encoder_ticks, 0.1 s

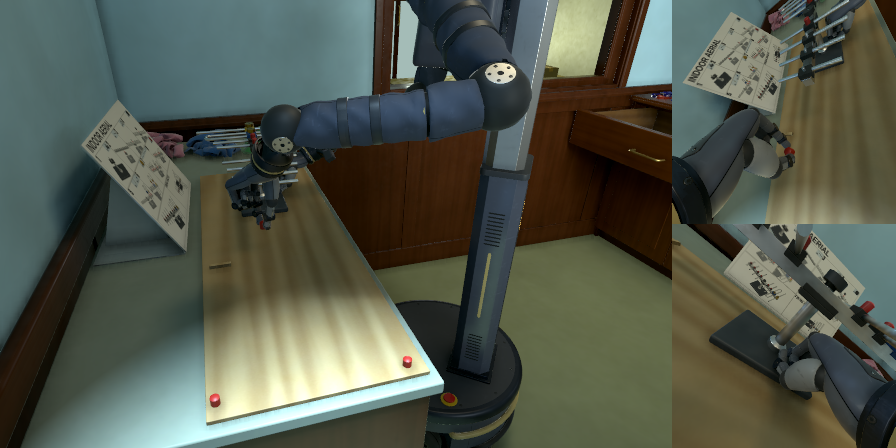R joints 16 -3 -55 67 -12 -23 28, 474 166 791, 26 25 -93, 71 60 36, 0, tips 34 67 99, 20 42 63, 5 40 64, -10 37 58, -22 37 54. L joints -50 42 44 105 85 -56 -49, 272 522 919, -1 0 -100, -94 34 1, 3, tips 15 -33 124, 17 -57 126, 6 -45 63, -10 -42 56, -22 -41 51. Torso joints 826. Base. Camera -166 1140 1298, 37 -80 -46, -91 -42 -1
2231,2009,1425,2805,1916,1784,2368,0,34,67,99,20,42,63,5,40,64,-10,37,58,-22,37,54,1480,2525,2547,3243,3010,1408,1495,3,15,-33,124,17,-57,126,6,-45,63,-10,-42,56,-22,-41,51,826,0,0,2048

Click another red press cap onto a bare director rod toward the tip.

2227,2000,1434,2773,1895,1798,2370,0,33,57,107,20,42,64,5,40,64,-10,37,58,-22,37,55,1489,2556,2517,3327,2947,1419,1632,0,16,-44,120,18,-45,122,6,-45,62,-11,-42,56,-21,-42,51,825,0,0,2048
